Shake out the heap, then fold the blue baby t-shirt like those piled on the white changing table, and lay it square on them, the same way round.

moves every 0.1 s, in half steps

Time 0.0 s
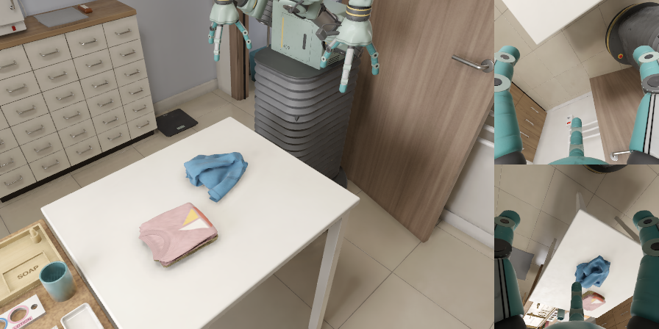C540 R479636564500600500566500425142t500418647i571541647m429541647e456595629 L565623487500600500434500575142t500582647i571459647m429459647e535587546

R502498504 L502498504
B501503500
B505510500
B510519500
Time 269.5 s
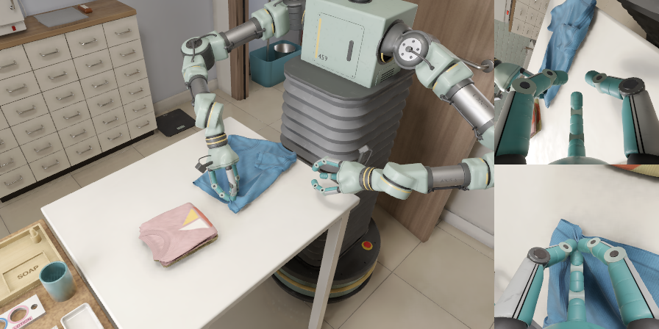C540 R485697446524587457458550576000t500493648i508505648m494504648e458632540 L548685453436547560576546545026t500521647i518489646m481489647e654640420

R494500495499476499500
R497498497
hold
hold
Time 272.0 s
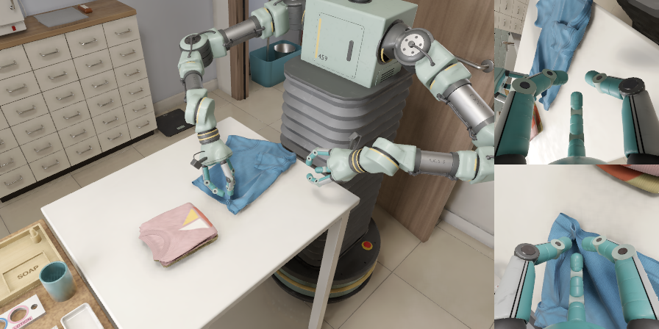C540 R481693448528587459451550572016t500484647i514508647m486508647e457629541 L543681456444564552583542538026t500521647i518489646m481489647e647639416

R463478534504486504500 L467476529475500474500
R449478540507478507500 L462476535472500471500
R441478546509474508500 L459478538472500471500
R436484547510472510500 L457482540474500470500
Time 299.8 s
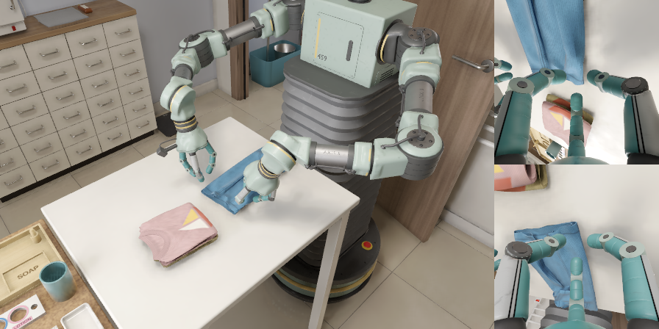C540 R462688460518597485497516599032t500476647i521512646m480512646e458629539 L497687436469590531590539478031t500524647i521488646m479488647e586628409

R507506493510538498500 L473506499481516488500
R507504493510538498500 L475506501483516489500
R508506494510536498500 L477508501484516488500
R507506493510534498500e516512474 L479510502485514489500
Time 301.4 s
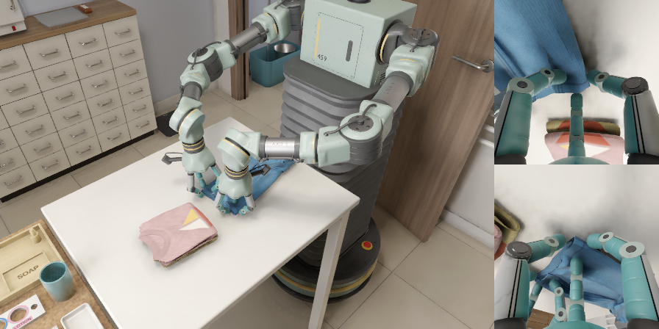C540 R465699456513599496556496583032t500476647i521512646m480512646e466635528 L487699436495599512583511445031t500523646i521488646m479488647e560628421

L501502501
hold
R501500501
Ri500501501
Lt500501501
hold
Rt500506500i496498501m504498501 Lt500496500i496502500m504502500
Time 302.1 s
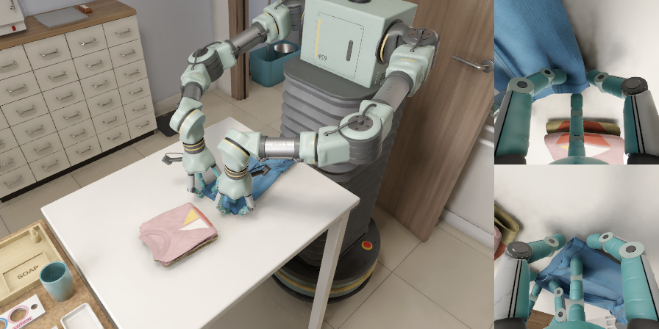C540 R465699456513599496556496583031t500476647i520512646m480512646e466635528 L487699436495599512583511445031t500523647i521488646m479488647e560628422

R503500500m504498500 L500502503t500495500
R504500498t500506500i496498500m504498500 L499502504m504503500
R506502497t500506500i496497500m505497500 Lt500496500i496502500m505503500
R507502498t500506500i496497500m505497500 L497500506t500496500i496502500
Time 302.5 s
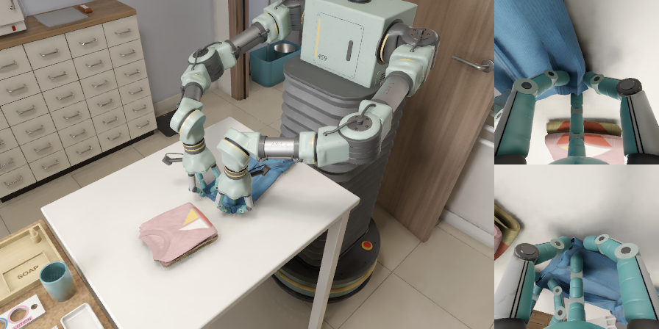C540 R466699455513599496556496583018t500484647i515509646m485509647e466635528 L487699437495599512583511445020t500517646i516491647m484491647e559628422

R507500498t500506500i496497500m505497500 Lt500496500i496502500m505503500
R507500498t500506499i496498500m505497499 L497500506t500496501i496503500m505503500
R506502497t500506499i496498500m505497499 L499500504t500496501i496502500m505503500
R506502497t500505500i496498500m505497500 L499502504t500496500i495502500m505503499
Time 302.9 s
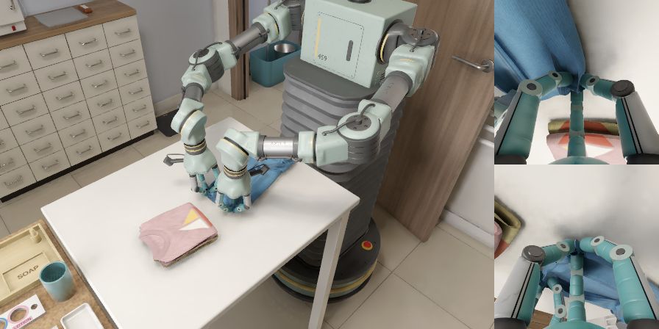C540 R466700455513599496556496583008t500491647i511507647m489507647e466635527 L486699437495599512583511445010t500512647i513493647m489494647e559628422

R506502497t500505500i496498500m504497500 L499502504t500495500i495502500m506503500
Rt500506500i496497500m505496500 Lt500494500i495503500
Rt500507499i495497499m501498499 Li499500499m506503499
Rt500502499i494496499 Lt500497499m508504498
Rt500508496i492495496m508494496 Lt500492496i490505495m510506494
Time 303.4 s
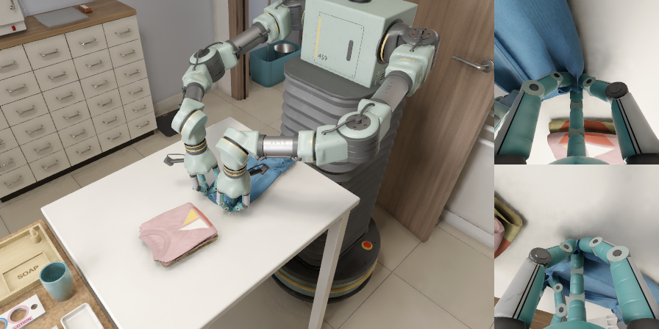C540 R467699454513599495556497583005t500493649i510507648m490507648e467635527 L486699438494599512583511445007t500510648i513493647m491495649e558628423

R504504501t500518490i481488487m521487487 L500504503t500483490i478512487m521513485
Rt500526483i471483476m531481476 Lt500475483i468517477m531518473
Rt500528480i468481472m533480471 Lt500473482i467518474m533520470
Ri469481473
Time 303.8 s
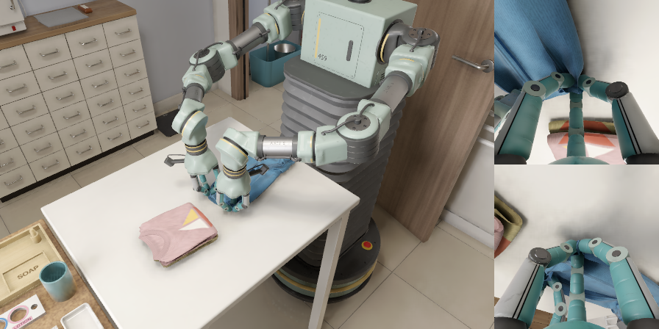C540 R467699454513599495556497583002t500494647i508506647m492507647e467635527 L486699438494599512583511445003t500508647i510495646m493495648e558628423

Rm532480472
hold
Rt500527481
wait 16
R496490502492500500500 L500490500500500508500
R494478500483500501500 L497478497498500517500
R490468499475500501500 L497468494497500524500e535490475
R493464499470500500500t500525483i472482477m530481476 L497464494495500528500
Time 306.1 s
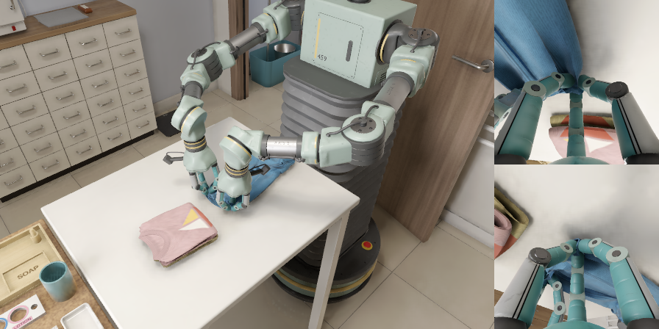C540 R466697453513599489556503583002t500494647i508506647m492506647e464636531 L485697437487599511582517445003t500508647i510495646m493495648e562628420

R493466499467500500500t500519488i479486484m523485483 L498466493497500530500
R493472499467500500500t500514492i485490490m517488489 L498470496497502533500
R493476499467498500500 L498476493497502533500
R493480499466496498500t500515492 L498478493495504534500
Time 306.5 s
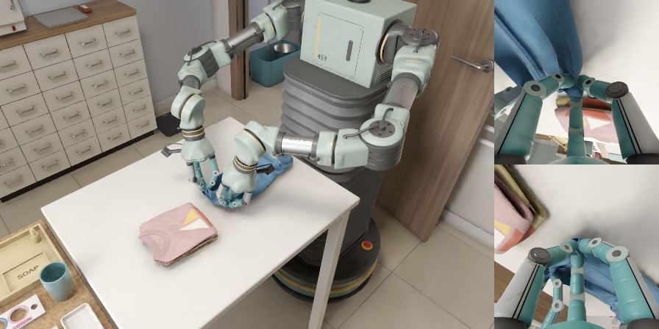C540 R465693452512595471555518581002t500494648i509506647m492506647e461639540 L484692436470595510577530444003t500508647i510495646m493495648e570628415

R491482497466494498500 L500482492497504535500
R491482497463494498500e499546548 L500482492496506537500
R491482497463494498500 L500484492497508538500
R493484499460492498500 L501484493496508540500
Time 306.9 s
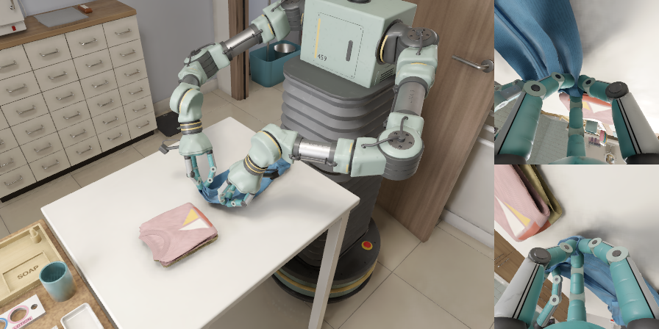C540 R463690451514587453553534578002t500494648i509506647m492506647e460646549 L483690434452587509568544441003t500508647i510495646m493495648e580632412

R494484500460490498500 L500484494496510540500
R496484502459490500500 L501482496496510540500
R497480503460488498500 L503480497494512538500
R497480506462488500500 L506478500494512538500
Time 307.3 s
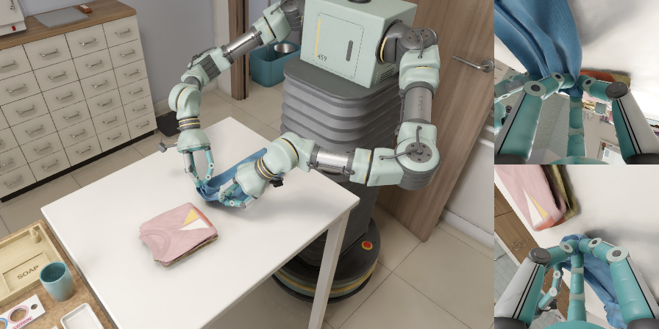C540 R462687451517575436548551571002t500494648i509506647m492506647e461653558 L482687433434575511553556437003t500508647i510495646m493495648e590638411

R500478508462488500500 L509478503494514538500
R503478511462486503500 L509478505496514537500
R505476513463486501500 L512478508494514536500
R507476512465484503500 L512478511493516534500
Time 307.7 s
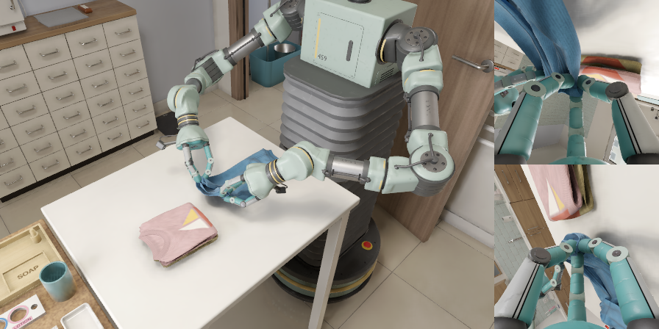C540 R462683451522560423542565563002t500494648i509506647m492506647e463659565 L483683433421560515535564432002t500508647i510494646m493495648e599643411

R508476515466484501500 L515476511491516533500
R509478517468484502500 L513476512493516531500
R511478518469484504500 L516478512494516530500
R511478518472484504500 L516478515494516530500
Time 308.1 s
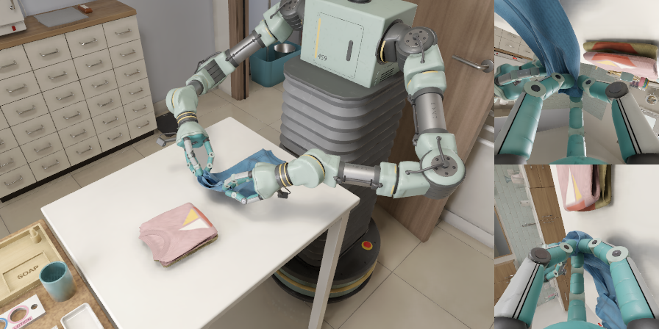C540 R464679454528545415536577553002t500494648i509506647m492506647e466664571 L485679435413545521517566427002t500508647i509494646m493495648e605646411

R512478519472484504500 L518480516494516527500
R512478519473484502500 L516480518492516526500
R512480519476486502500 L515480516492516523500
R511482518480488503500 L512482517492512520500e486424471
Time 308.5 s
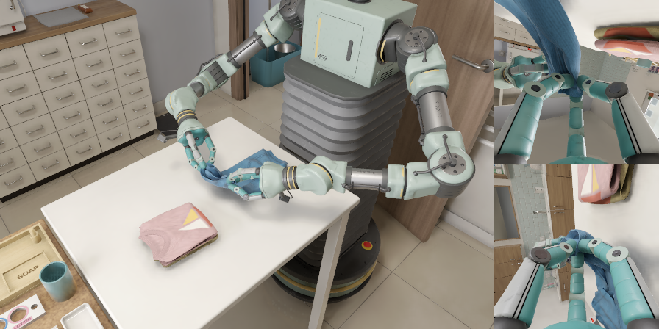C540 R466676456535533412529585544002t500494648i509506647m492506647e468667574 L487676437410533528500565424002t500508647i509494646m493495648e609643409

R509486514483490503500 L512484511493510516500e476410472
L509488508496506510500
R504494504
R503496503497498500500
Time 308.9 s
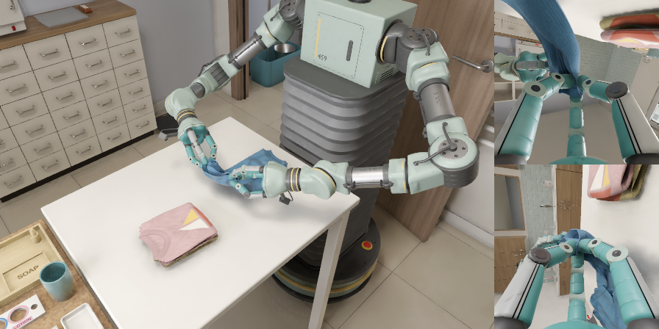C540 R467674458539527412526588539002t500494648i509506647m492506647e469668575 L489674438409527531492563422002t500508647i509494646m493495648e606632406

hold
L503496506
hold
R501496501
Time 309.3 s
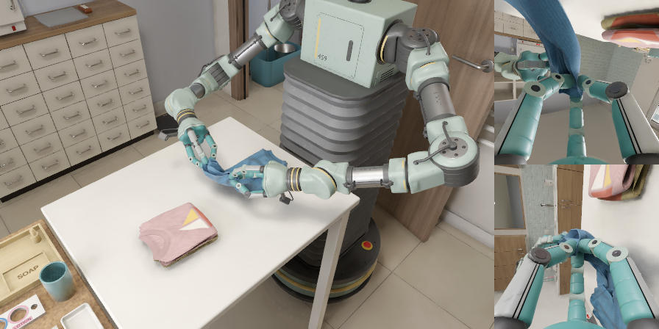C540 R467674458539526412526589538002t500494648i509506647m492506647e469669575 L489674438409527532492563423002t500508647i509494646m493495648e606631406

R503492503494496500500 L502492507497504506500
R504486507487490502500 L506486508496510513500
R506482511482486505500 L509482511494514519500
R506480514479482505500 L512480511492518520500
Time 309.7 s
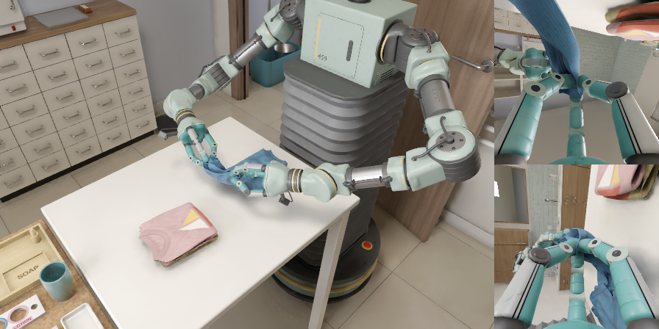C540 R468672459543521412523591534002t500494648i509506647m492506647e470669575 L490672439409521536483560422002t500508647i509494646m493495648e604627405

R508480515478482506500 L512480514491518522500
R510480515476480505500 L513480512491520522500
R510480515475480506500 L515480514491520522500
R512480517476480508500 L516480515489520523500
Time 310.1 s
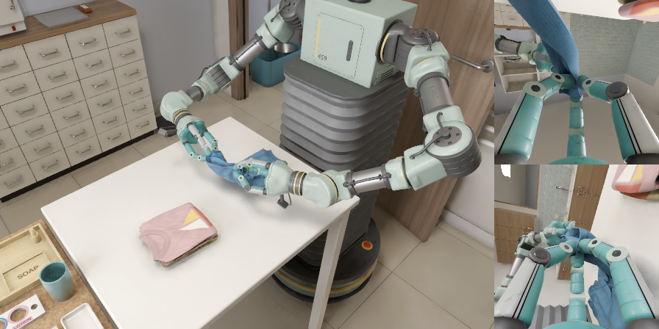C540 R469669461552512416516596523002t500494648i509506647m492506647e471670573 L492669441411512545468553422002t500508647i509494646m493495648e602623405

R513480518475480509500 L518482516488522522500
R513482521476480511500 L519484518487522523500
R515482522475478512500 L519484518485522522500
R515484522475478512500 L520486519484522523500
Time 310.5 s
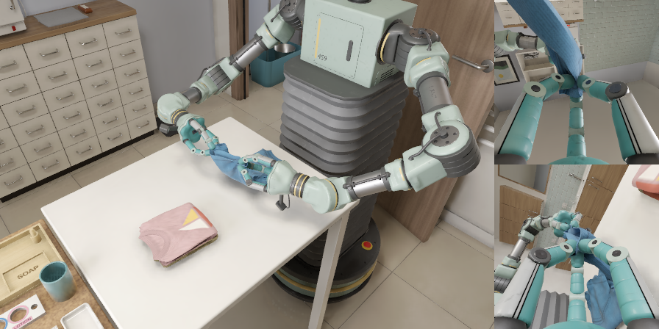C540 R472667464562504421507599511002t500494648i509506647m492506647e471670572 L495667444416505555452542423002t500508647i509494646m493495648e601623405

R519486523475476515500 L522486521481524523500
R521488525475476515500 L523488522481524523500e484498502
R522488529475476518500 L525488526478524523500e486494500
R525488532474476519500 L526488530478524523500e489492500
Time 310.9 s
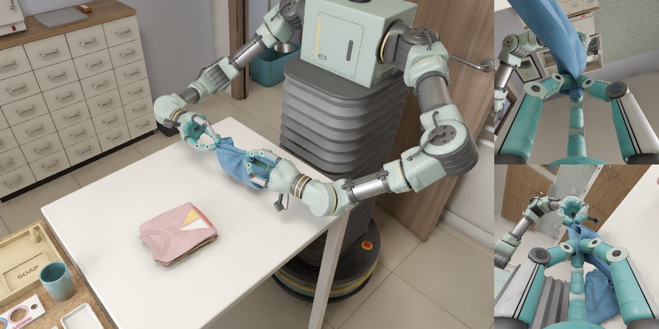C540 R475665468571500430498600498002t500494648i509506647m492506647e470669570 L499665448424501565437526427002t500508647i509494646m492495648e600623405

R528490534474476522500 L529490533475524523500
R529490536474478522500 L531490534475524523500
R529492536474478522500 L531492534474524522500
R529494536475478523500 L531494534474522522500
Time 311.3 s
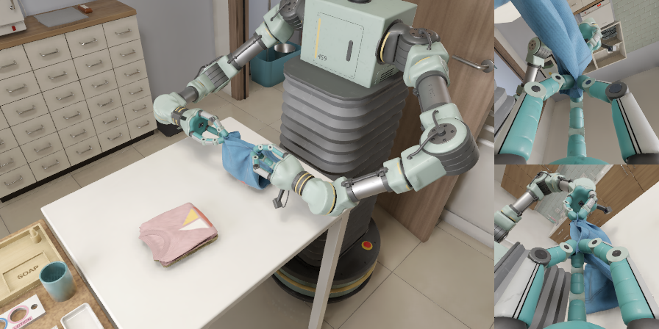C540 R480664474580500440486597482002t500494648i509506647m492506647e469667571 L504664453434501575425508434002t500508647i508493646m492495648e600622405

R531498534477476525500 L529496536472522521500
R531500534478476526500 L529500536474522519500
R531504534480478525500 L528504534472522518500
R531508534480478525500 L528508534474522516500
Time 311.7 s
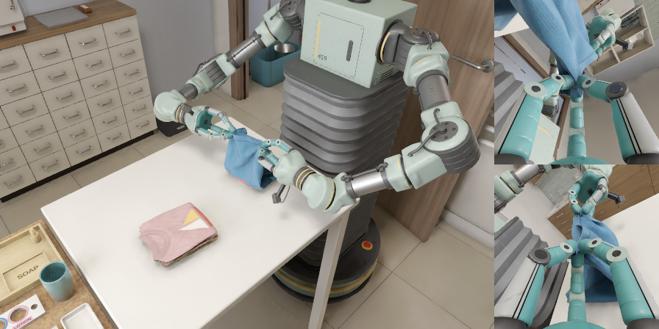C540 R485665480586506450475592468002t500494648i508506647m492506647e467665571 L509665459443506582418489444002t500508647i508493646m492495648e600620405

R529510533480480525500 L528510534472520515500
R529512533482480525500 L528512534472520515500e490480499
R526514530482484525500 L528512532474518514500
R526514530484484523500 L526514530474516514500
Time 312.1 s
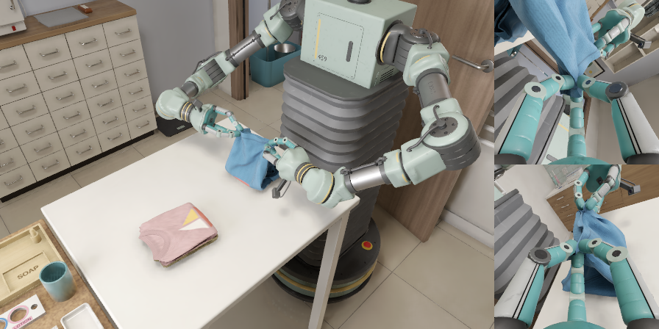C540 R490667485590514459467584456002t500494648i508506647m492506647e466664573 L514667464451514586414474456002t500508647i508493646m492495648e599618405

R525516529484486523500 L525516529475514512500
R524518528484488523500 L524518528475512512500
R525522526484488523500 L522522526475512512500
R523524525485490522500 L522524526475510512500
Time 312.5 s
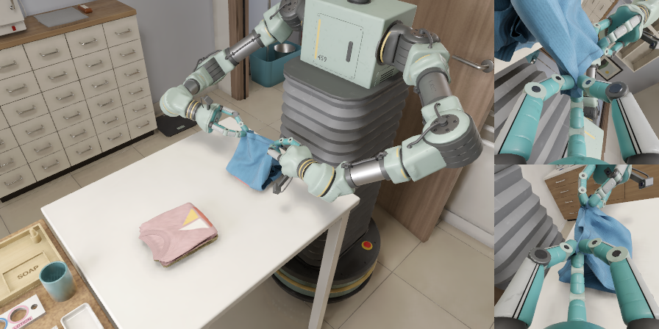C540 R494671489590523463460574446002t500494648i508506647m492506647e465664576 L518671468456523587414462466002t500508647i508493646m492496648e599616404

R523524525485490522500 L521526525475510512500
R521526525487490523500 L521526525476508511500
R516520518489492517500 L516520518482508508500
hold
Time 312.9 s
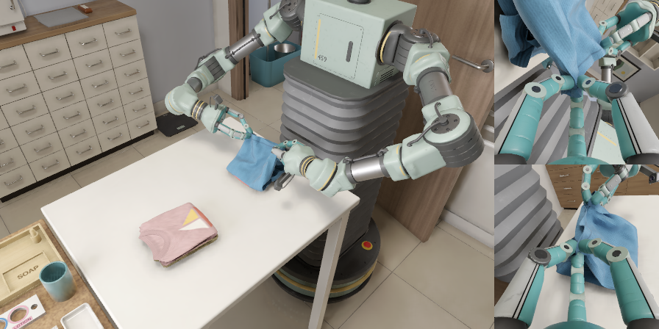C540 R497676492589531466454565439002t500494648i508506647m492506647e465663579 L521676471458530586415453475002t500508647i508493646m492496648e600616404

R504502504
hold
hold
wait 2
R504498504493508496500 L503498506502492507500
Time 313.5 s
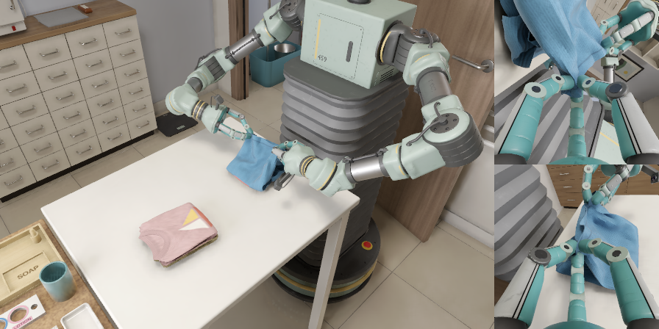C540 R497676493589531466454565439002t500494648i508506647m492506647e465663580 L521676471459531586415453476002t500508647i508493646m492496648e599616404

R506500505486516492500 L504500507503484514500
R509504508481522491500 L507504510505478521500
R512506508478522491500 L507506512504478523500
R514508508479518494500 L509510514502480521500
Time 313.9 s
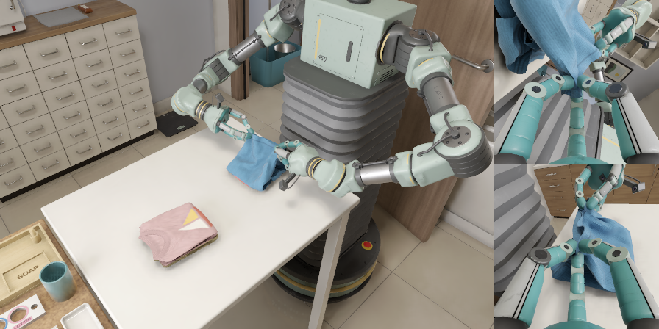C540 R498677493586523454450560438002t500494648i508506647m492506647e469668586 L521677473447524581424445466002t500508647i507493646m492496648e607623404

R516512509480516495500 L508512515502482521500
R517516508480514498500 L508516518501486520500
R519520509483512501500 L505520521498490517500
R522520509485508505500 L506520522495494514500
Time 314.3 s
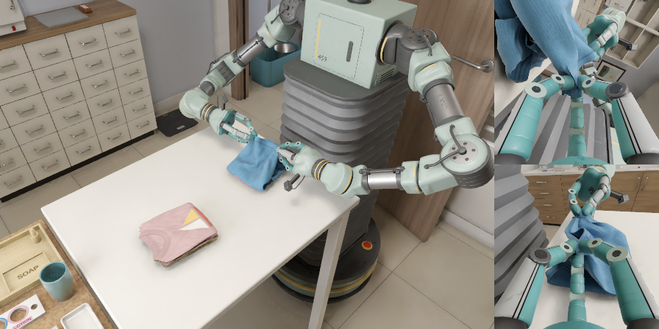C540 R500679494582517446446555436002t500494648i508506647m492506647e475673592 L522679475439518577432438460002t500508647i507493646m492496648e614633406

R522522509486504506500 L505522524493496513500
R522528509489500509500 L506528522490500510500
R523532508492496512500 L505532524489504506500
R523538508496492516500 L504538523484508502500
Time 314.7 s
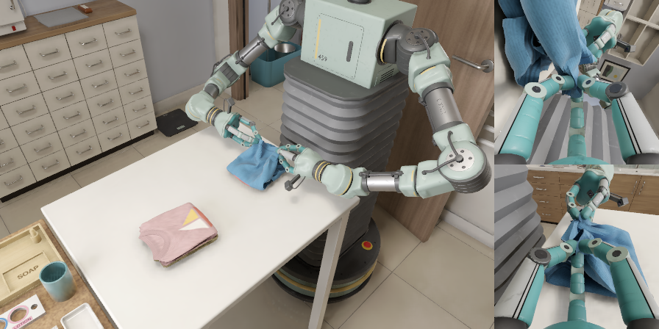C540 R504684495581518444443547433002t500494648i508506647m492506647e478676595 L523684479438518576436432464002t500508647i507493646m492496648e615639408

R521538506501492517500 L504538523483508498500e466494498
R517528505500492514500 L503528517486506498500e472492498
R510514504
R506504503500498503500
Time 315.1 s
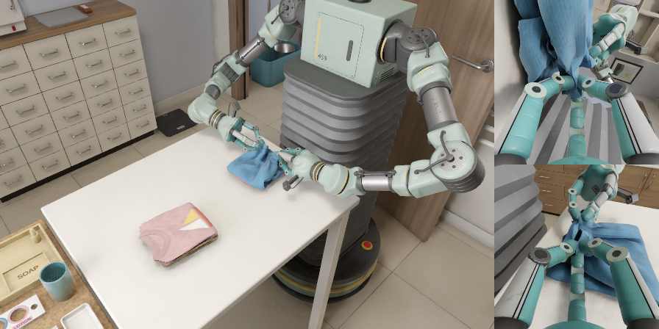C540 R507689496582524447443543430002t500494648i508506647m492506647e478675594 L523689481440524576435430471002t500508647i507493646m492496648e611638408

hold
L501498501
hold
R501498501501498501500 L501500501499502499500
R501500501503496506500 L500500503496506496500
R501502501506494508500 L500502503493508493500
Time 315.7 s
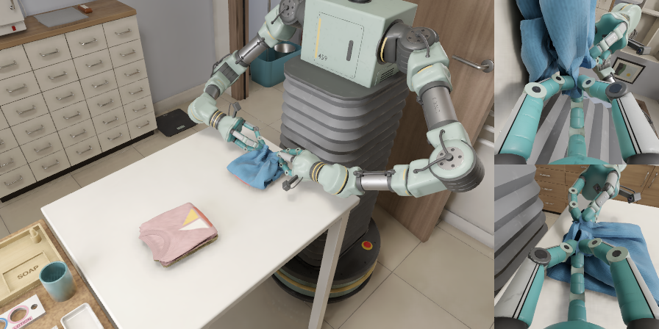C540 R507690496582525449443543430002t500494648i508506647m492506647e478675594 L523690481442526577433431473002t500508647i507493646m492496648e610638408

R501504501507492512500 L500502503490510490500
R503504503509490514500 L502504504488510489500
R503504503509488514500 L503504503488510489500
R503504503509488514500 L503504503487512488500
